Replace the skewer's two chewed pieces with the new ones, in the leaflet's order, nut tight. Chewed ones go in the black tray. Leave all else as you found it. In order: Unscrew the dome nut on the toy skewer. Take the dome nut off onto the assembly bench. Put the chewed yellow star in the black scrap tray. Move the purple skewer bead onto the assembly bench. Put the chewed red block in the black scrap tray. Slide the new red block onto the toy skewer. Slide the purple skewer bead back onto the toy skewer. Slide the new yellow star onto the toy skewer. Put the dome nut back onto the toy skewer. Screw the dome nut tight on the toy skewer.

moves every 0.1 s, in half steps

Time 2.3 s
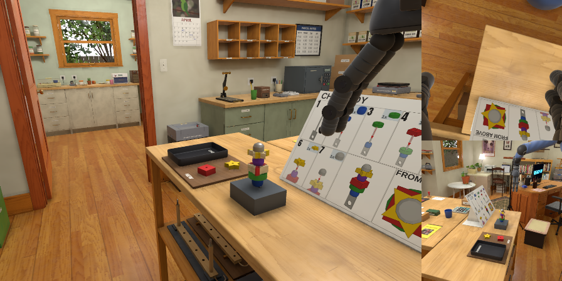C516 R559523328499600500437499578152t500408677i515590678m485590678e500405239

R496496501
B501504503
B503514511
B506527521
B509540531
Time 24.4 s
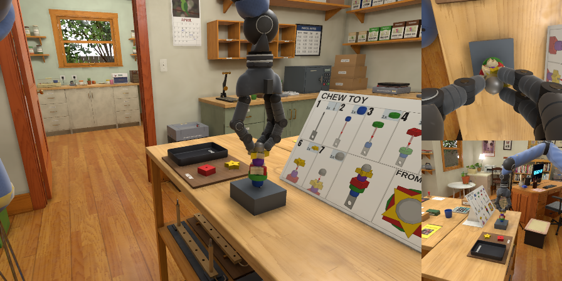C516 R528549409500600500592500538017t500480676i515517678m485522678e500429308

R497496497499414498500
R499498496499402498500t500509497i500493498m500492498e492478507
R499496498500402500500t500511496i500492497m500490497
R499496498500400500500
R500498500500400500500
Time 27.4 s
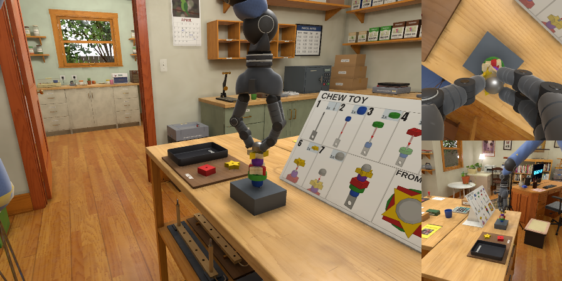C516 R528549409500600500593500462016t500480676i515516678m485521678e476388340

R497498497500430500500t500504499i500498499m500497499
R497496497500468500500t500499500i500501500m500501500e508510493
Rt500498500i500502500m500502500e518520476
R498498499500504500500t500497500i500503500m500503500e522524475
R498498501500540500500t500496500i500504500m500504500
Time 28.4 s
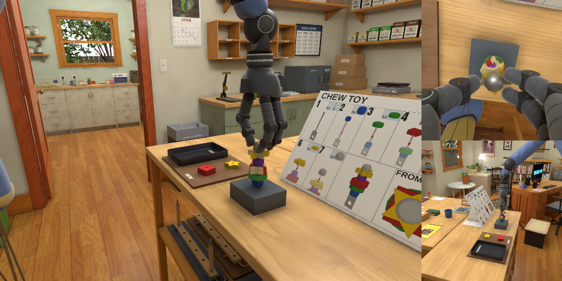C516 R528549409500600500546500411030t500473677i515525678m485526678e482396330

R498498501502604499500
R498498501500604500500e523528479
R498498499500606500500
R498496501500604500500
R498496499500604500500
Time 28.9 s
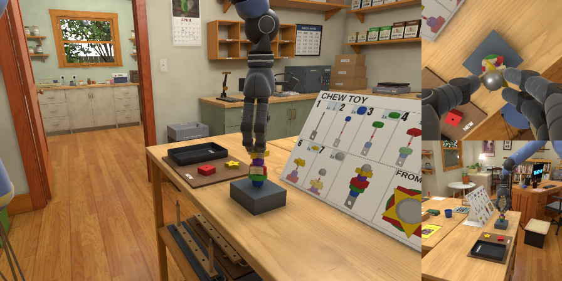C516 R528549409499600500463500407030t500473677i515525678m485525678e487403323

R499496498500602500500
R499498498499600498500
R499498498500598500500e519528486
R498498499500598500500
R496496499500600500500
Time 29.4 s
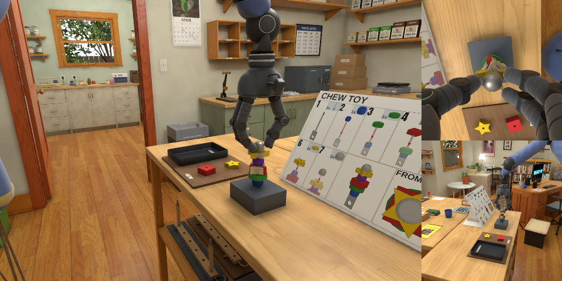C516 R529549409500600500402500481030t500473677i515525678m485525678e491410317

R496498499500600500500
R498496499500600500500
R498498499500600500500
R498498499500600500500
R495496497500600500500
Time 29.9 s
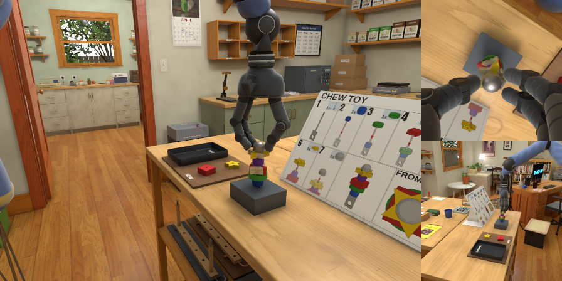C516 R529549409500600501425500566030t500473677i515525678m485525678e495418312

R495496497500600500500e512524490
R494496500500596500500
R496496499500594500500e504508501
R496498499500594500500
R496498499500594500500
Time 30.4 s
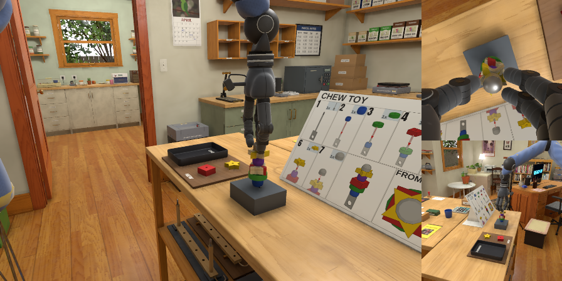C516 R528549408500600500493500600030t500473677i515525678m485525678e496421311

R496498501500598500500e514526492
R496496499500598500500
R496496501500600500500
R494496502500600500500t500506500i500495500m500495500
R496498501502600499500
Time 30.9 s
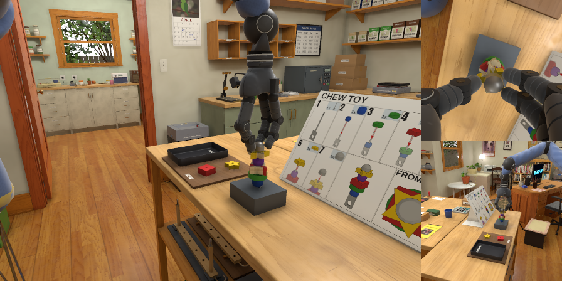C516 R528549409500600500579500561025t500476677i515523678m485523678e499427309

R496498501500594500500m500495500
R496498499500558500500i500495500m500494500
R496498501500522500500t500500499i500495500m500500499
Rt500503499i500499500m500498499
Rt500509497i500497498m500496498
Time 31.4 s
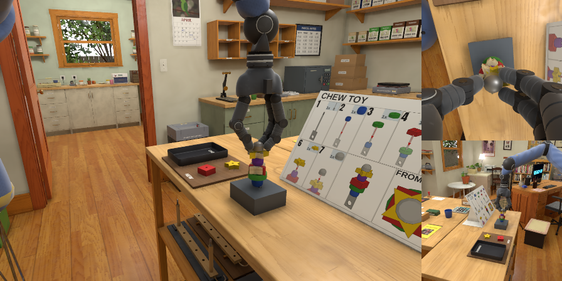C516 R528549409500600500596500530020t500478677i515519678m485520678e501431307

R496498499499494498500t500511497i500496498m500493498
R498496499499460498500t500508497m500494498e497492505
R498496499500424500500t500508497i500493498m500493498
R498496499500404500500t500509497m500492498
R498496499500402500500t500510496i500491497m500491497
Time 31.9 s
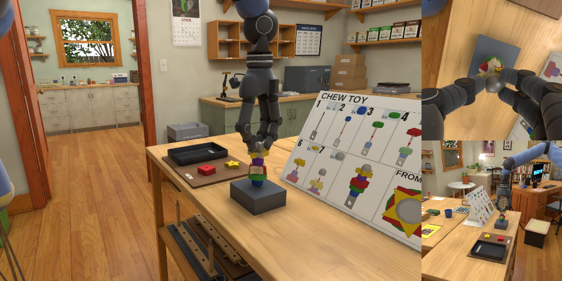C516 R528549408500600500566500575017t500480676i515520678m485520678e499428308

R499496498500400500500t500512496m500490497e490478509
R500496500500400500500i500491497
R499496498499400498500
R498496501500402500500
R500496500500400500500
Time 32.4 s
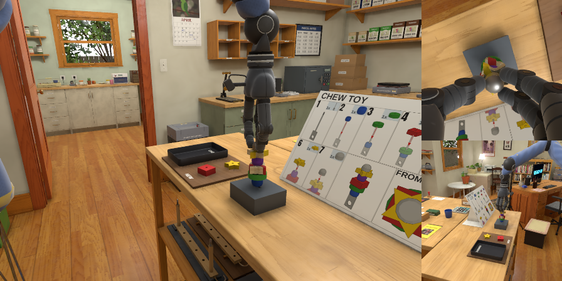C516 R528549408500600500483500599017t500481676i515520678m485520678e496421311

R500496500500400500500
R498496501500400500500
R496496501500400500500e489474518
R498496499500400500500
R498496501499400498500
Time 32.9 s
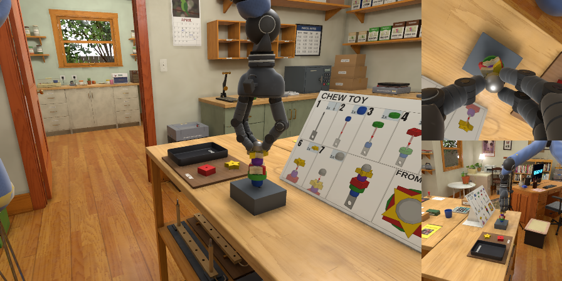C516 R529549409499600500417500555017t500481676i515520678m485520678e493414315

R498496501500402500500
R496496501500402500500
R496496501500400500500
R496496501500396500500e488474522
R496496501500396500500
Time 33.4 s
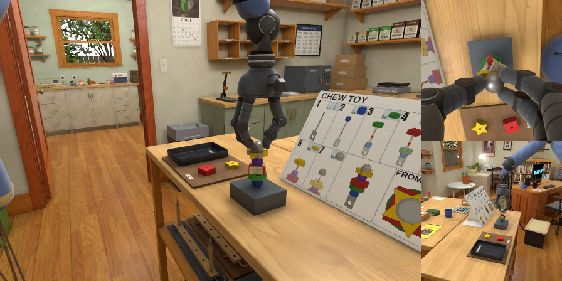C516 R529549409499600500409499459017t500480676i515520678m485520678e490407320

R496496501500396500500
R496496499500396500500
R496496499500396500500e486476523
R496496501502396499500
R496496499500396500500
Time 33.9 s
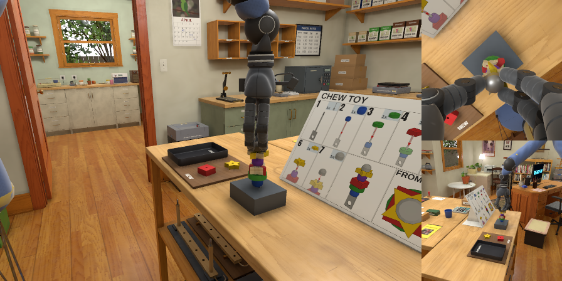C516 R529549409500600500480500402017t500481676i515520678m485520678e485400327

R494496500500396500500
R496496499500398500500e486476529
R496496499500396500500
R496496499500396500500
R495496497500396500500
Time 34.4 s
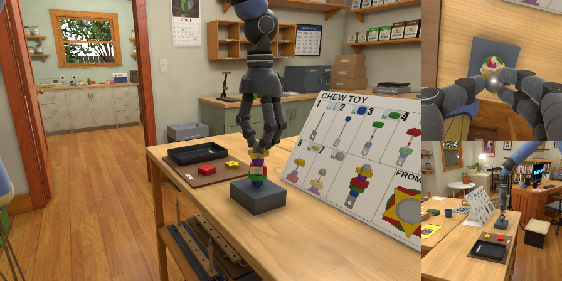C516 R528549409500600499560500420017t500481676i515520678m485520678e480393334

R495496497500396500500
R497496497500396500500e483480534
R498496499500416500500t500506498i500495498m500495498
R496496499500452500500t500499500i500499500m500499500e504504501
Rt500499500i500502500m500502500e519518478
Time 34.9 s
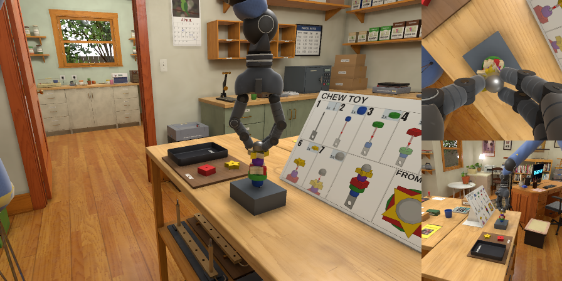C516 R528549409500600500599500484019t500479677i515520678m485520678e476388340

Rt500497500i500503500m500503500e521522473
R499496498500524500500t500497500i500504500m500504500
R499496502500564500500t500496500i500504500m500504500
R497496503500594500500i500502500
R496498501499604498500m500501500
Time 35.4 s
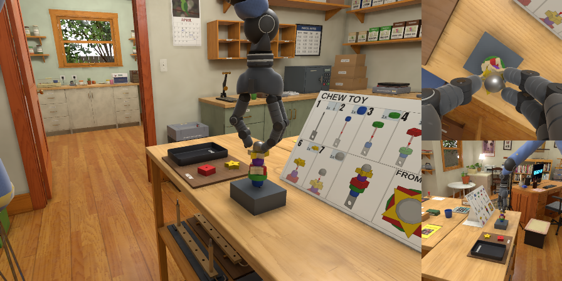C516 R528549409500600500580500440028t500475677i515525678m485525678e480393333

R498498501499604498500t500499500
R498498501500604500500
R498498501502604499500
R498496501500604500500
R498496499500604500500
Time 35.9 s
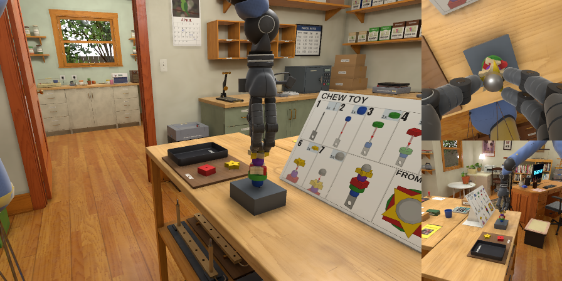C516 R528549409500600500498500400028t500474677i515525678m485525678e485401325

R498496501500604500500
R499498498500602500500
R500498500500602500500e520528484
R499498498500602500500
R498496499500600500500
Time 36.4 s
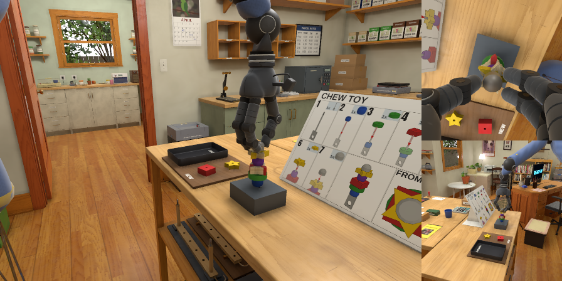C516 R529549409499600500419500442028t500474677i515525678m485525678e490408319

R498496499500600500500
R498498499500600500500
R498498499500598500500
R496496499500600500500
R497496497498600501500
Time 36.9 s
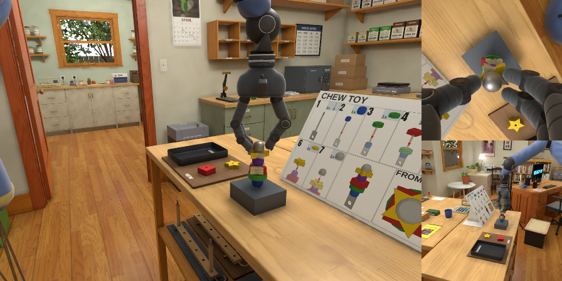C516 R529549409500600501404499528028t500474677i515525678m485525678e494416313

R496498499500600500500e514524492
R496498499500598500500
R495496497500594500500
R496496499500592500500e509518495
R496496499500594500500e504508501
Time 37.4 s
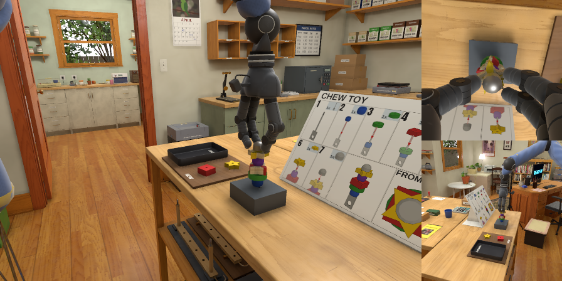C516 R529549408500600501452499588028t500474677i515525678m485525678e496421311

R496496499500598500500
R496496499500600500500
R496498499500600500500
R496498499500600500500
R494496502500600500500
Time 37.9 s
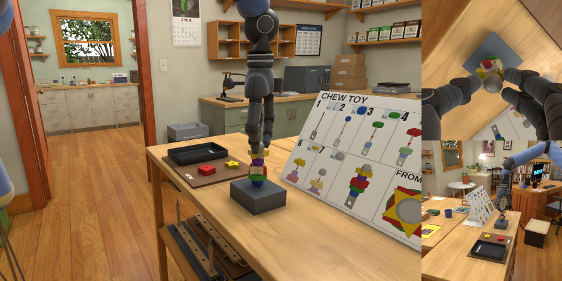C516 R528549408500600500547500588028t500474677i515525678m485525678e499426309

R494498502500598500500t500504500i500497500m500496500
R494498502500598500500t500506500i500495500m500495500
R496498501500600500500i500495500m500495500e510522493
R496498501500574500500t500506500i500495500m500494500
R496496499500536500500t500500499i500495500m500500499
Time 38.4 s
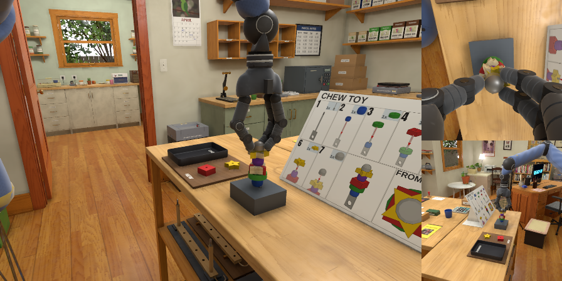C516 R528549409500600500594500533020t500479677i515520678m485521679e501431307

Rt500504498i500498499m500497499
R498496499t500509496i500495497m500493497
Rt500515495i500492497m500490497
R498496501499476498500i500491497
R498496501499438498500t500512495m500490496
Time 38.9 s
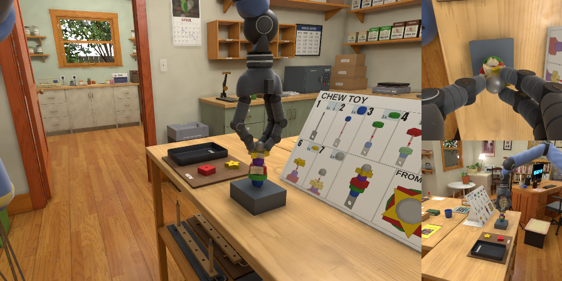C516 R528549409500600500591500541017t500481676i515520678m485521678e501431307

R498496499500410500500
R498496499500402500500t500511496
R499496498500402500500m500490497
R499496498500402500500
R500494500500402500500e490478509
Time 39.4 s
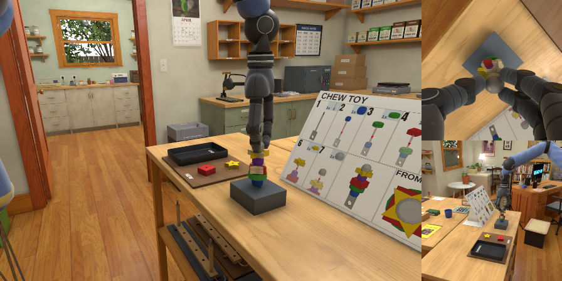C516 R528549408500600500527500596017t500481676i515519678m485520678e499426309

R500496500500402500500
R498496501500402500500
R498496501500400500500
R498496499500398500500
R498496499500398500500
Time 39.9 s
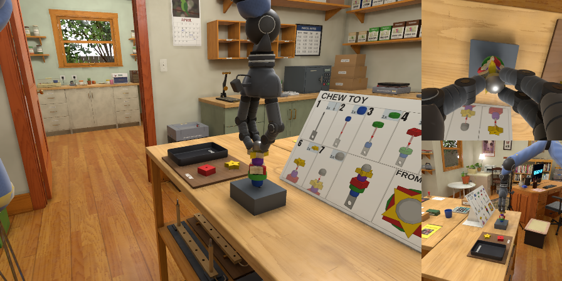C516 R529549408499600500448500586017t500481676i515519678m485520678e496419312

R498496501502400499500
R498496501502398499500e488476516
R498496501500396500500
R497496503499398498500
R496496501500400500500
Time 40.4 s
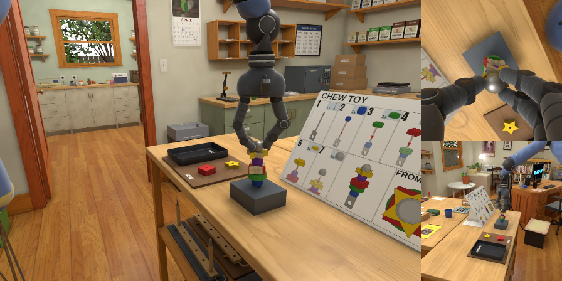C516 R529549409500600500400500502017t500481676i515519678m485520678e492412317

R496496501500398500500
R498496501500396500500
R496496501500398500500
R496494501500416500500
R496492499502456499500e492488509
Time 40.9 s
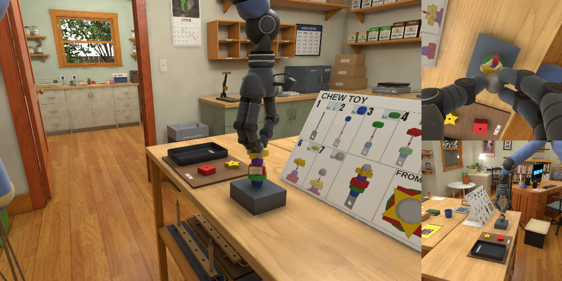C516 R529549409499600499432499427017t500481676i515519678m485520678e489405322

R498488499502486499500e496494501
R498484499e498498499
R498482501e499500498
R496484501e499500498
R496486499e500502500
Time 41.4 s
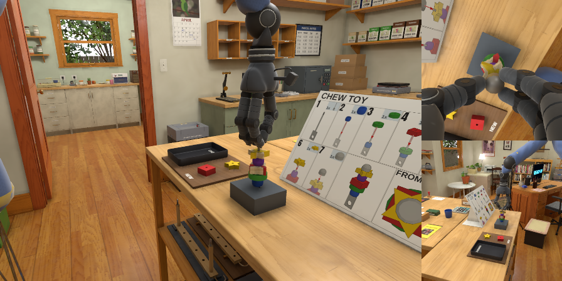C516 R529546409499600500433500426017t500481676i515519678m485520678e486403322

Re502504501
R498494499
hold
hold
R497482497
R499470490499502498500
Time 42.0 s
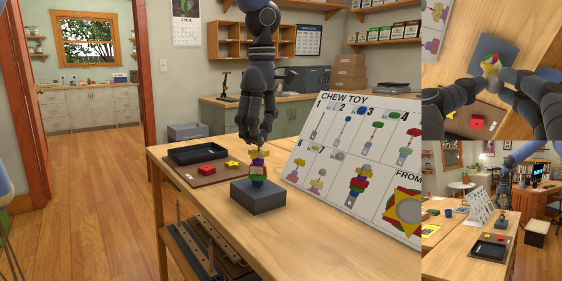C516 R529544409499600500433500426017t500481676i515519678m485520678e485402321

R502472472499504498500
R504484449500508500500
R509496424500514500500
R513504409500518500500
R511522416498522501500
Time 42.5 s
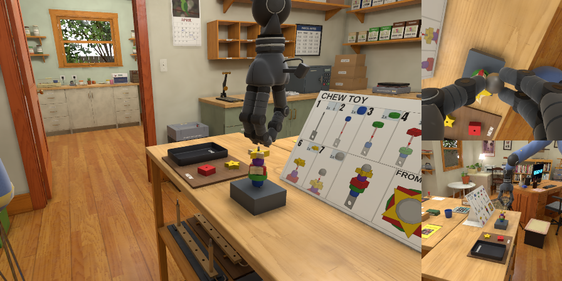C516 R531542394500600501426500432017t500481676i515519678m485520678e480403308

R508540433498522501500
R505568459498522501500
R502590477498522501500
R499604490499520498500
R498604492499518498500e555566503
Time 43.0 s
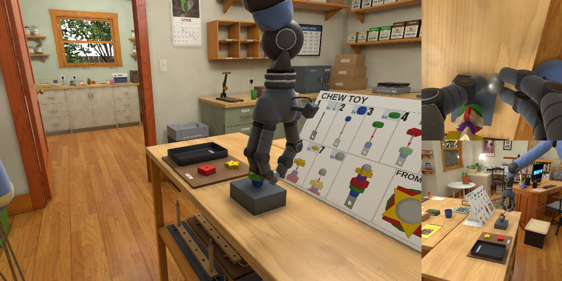C516 R533561384499600500415499448016t500481676i515519678m485520678e487415302

R496598495499512498500e552564508
R498588499499506498500e548562509
R496568501e537554506
R496546499e526540503
R496524499e516526499
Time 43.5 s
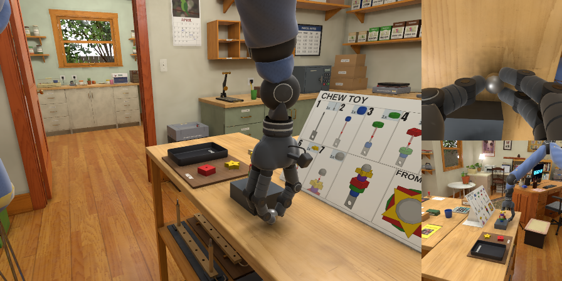C516 R533582383499600500412499453016t500481676i515519678m485520678e498428304

R496514499e512518499
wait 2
R498498501
hold
Rt500508497i500493497m500492497
Rt500503499i500498499m500497499
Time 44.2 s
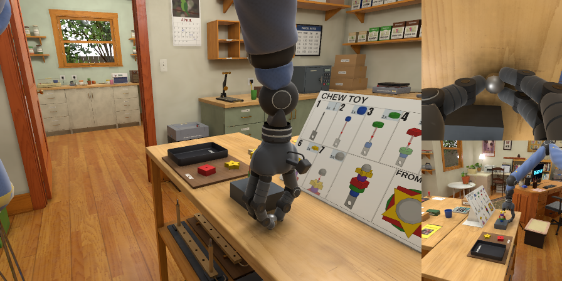C516 R533585383500600500412500453016t500481676i515519678m485520678e499430304

R498496501t500499500i500501500m500501500
Rt500498500i500502500m500502500
Rt500497500i500503500m500503500
Rt500496500i500504500m500504500
Rt500491500i500508500m500508500
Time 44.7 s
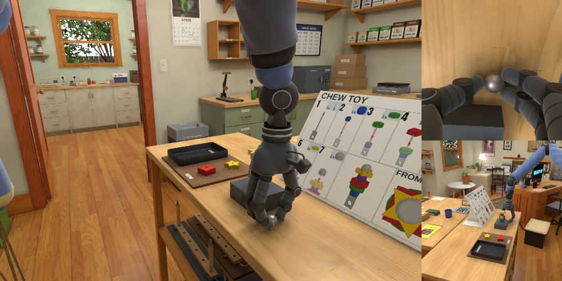C516 R533585383500600500412500453023t500477676i515523678m485523678e499430304

Ri500506500
Rt500495500
R498494499m500502500
R498482499
R496464501m500499500
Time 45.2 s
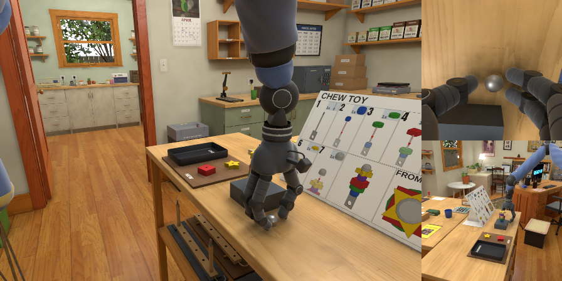C516 R533583383500600500412500453037t500470676i515528678m485530678e498429304

R496440501
R496420499t500496500i500504500m500503500
R498404501
R497398503500496500500e455444496
R497392505500492500500e452440499
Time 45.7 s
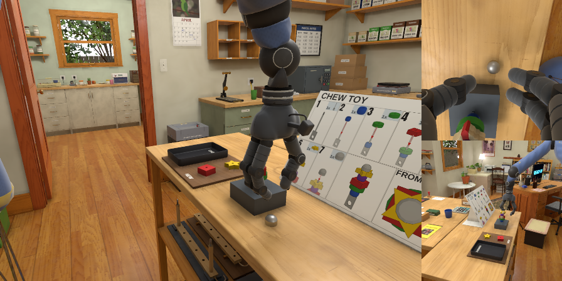C516 R533563384500600500412500452043t500467677i515532678m485532678e488416302

R498394507500488500500e453444503
R495408518501486502500
R493430533499484502500
R490456559498484501500
R485478579500484500500
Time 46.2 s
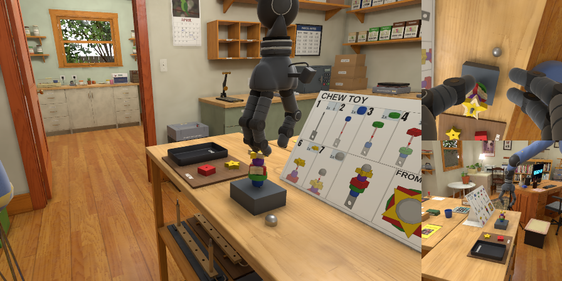C516 R532542391500600500419500441044t500466677i515532678m485533678e480404307

R483494584500484500500
R484500575500486500500
R486500560502488499500
R489500541502492501500
R493498519502496501500
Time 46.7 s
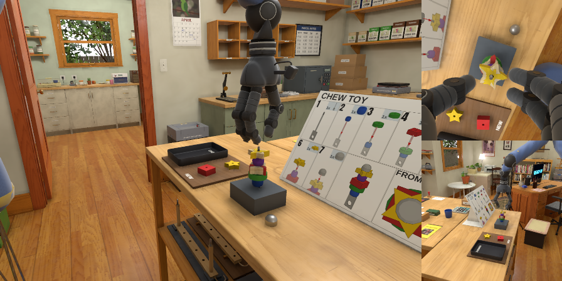C516 R529543409500600499426499432044t500466677i515532678m485533678e485403320

hold
R498496499
hold
R498498499
R498510499499498498500
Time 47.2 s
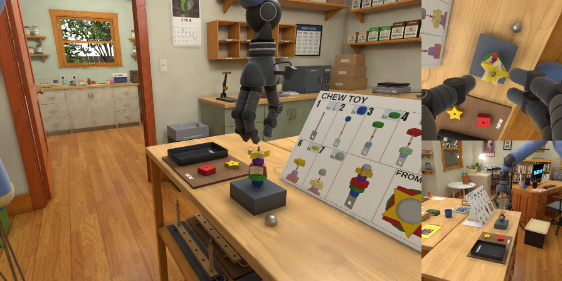C516 R529543409499600500427500432044t500466677i515532678m485533678e486403320

R499524498499496498500
R499536498
R499538498t500504500i500496500m500496500
R498530499t500505500i500495500m500495500
R498516501m500495500e512512505
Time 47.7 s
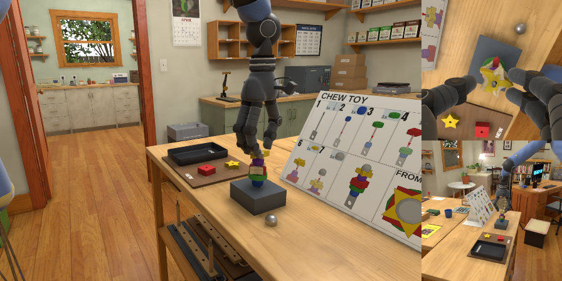C516 R530551409500600500428500431039t500469676i515530678m485530678e490407322

R496506499t500505500i500495500m500495500e507506504
Rt500505500i500495500m500495500
Rt500505500i500495500m500495500
Rt500505500i500495500m500495500
Rt500501500i500499500m500499500
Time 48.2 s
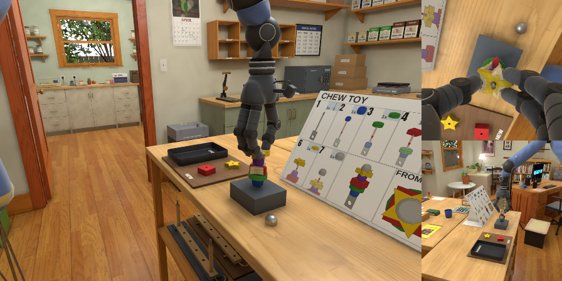C516 R529553409500600500428500431027t500475677i515524678m485524678e490407322

Rt500504499i500497499m500497499
Rt500507497i500495498m500495498
Rt500509497i500494498m500494498
R498494501t500510497i500493498m500493498
R498480501
R496462501
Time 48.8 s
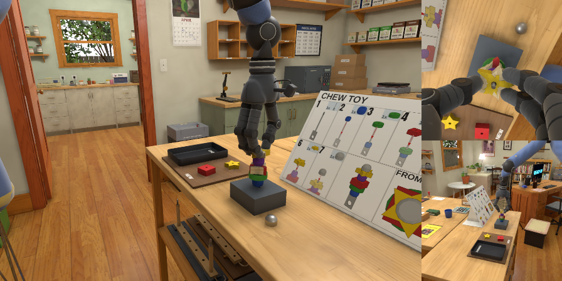C516 R530551409500600500428500431025t500476676i515523678m485524678e490406322

R494446502t500508497
R493442506
R486456525
R477480548500502500500
R465496575e536524539
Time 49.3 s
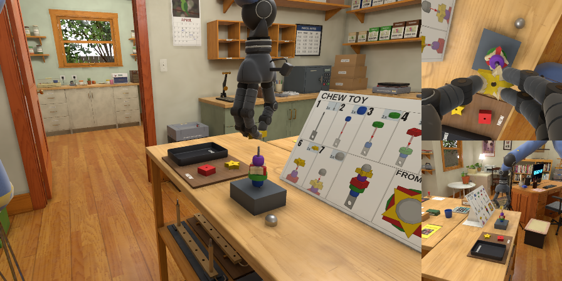C516 R527541414500600500428500431025t500476676i515523678m485524678e486401324

R458502591501504502500e544530552
R454510601501506502500
R451516604500508500500e538522581
R448524602502508499500e545538576
R453530595502508499500e539534578
